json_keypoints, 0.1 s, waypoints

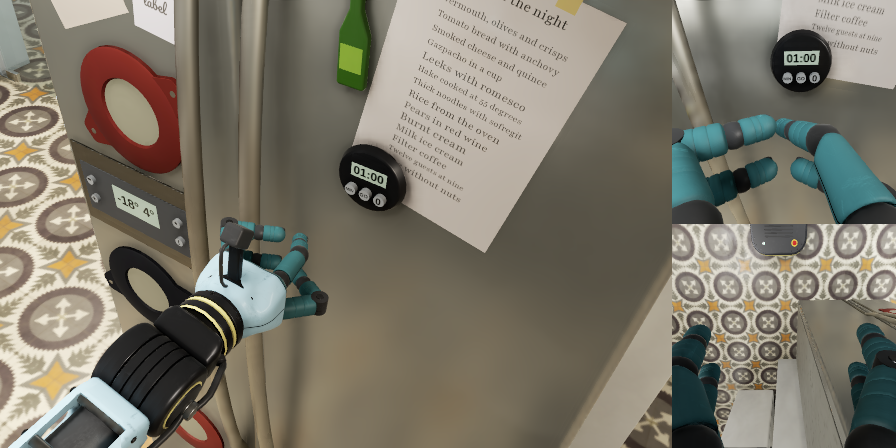R 348 40 1522, 0 0 -100, 0 100 0, 112, tips 19 -66 131, 19 66 131, -19 66 131, -19 -66 131. L 498 523 1420, 99 4 -14, 4 -100 -4, 0, tips 1 0 133, 19 -13 105, -19 -12 106, -19 13 106. Camera 102 257 1876, 65 36 -67, 52 -85 5
{"right": {"points": [348.6, 40.6, 1642.2, 348.2, -25.6, 1522.3, 348.2, 106.1, 1522.0], "thumb": [18.6, -65.8, 131.2], "index": [18.6, 65.7, 131.2], "middle": [-18.6, 65.7, 131.2], "ring": [-18.6, -65.7, 131.2]}, "left": {"points": [378.8, 517.7, 1436.6, 497.9, 512.9, 1419.9, 497.2, 532.9, 1420.7], "thumb": [1.4, -0.3, 132.5], "index": [18.6, -12.8, 105.5], "middle": [-18.6, -12.4, 105.6], "ring": [-18.6, 12.8, 105.6]}}

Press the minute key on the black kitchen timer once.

{"right": {"points": [347.0, 40.0, 1642.7, 346.9, -25.9, 1522.8, 347.0, 105.8, 1522.6]}, "left": {"points": [376.9, 516.8, 1438.5, 495.9, 512.1, 1420.9, 495.2, 532.1, 1421.8], "thumb": [0.8, -0.6, 132.8], "middle": [-18.6, -12.7, 106.2], "ring": [-18.6, 13.1, 105.8]}}
